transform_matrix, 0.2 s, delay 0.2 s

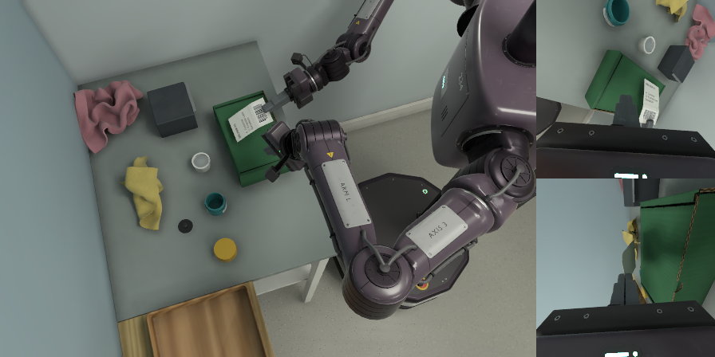R 529 -32 947, 74 64 -21, -18 -11 -98, 0. L 500 98 970, 46 -29 -84, 71 -45 54, 0. Base. Camera 404 610 1953, 8 -40 -91, -99 -17 -1
right matrix: 0.643 -0.184 0.743 0.529 -0.765 -0.106 0.636 -0.032 -0.038 -0.977 -0.209 0.947; gripper: 0.000
left matrix: 0.531 0.711 0.460 0.500 0.847 -0.446 -0.289 0.098 0.000 0.543 -0.840 0.970; gripper: 0.000
base: 0.000 0.000 0.000

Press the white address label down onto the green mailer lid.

right matrix: 0.643 -0.177 0.745 0.525 -0.765 -0.105 0.636 -0.030 -0.034 -0.979 -0.203 0.946
left matrix: 0.531 0.712 0.460 0.500 0.847 -0.445 -0.289 0.098 -0.001 0.543 -0.840 0.969
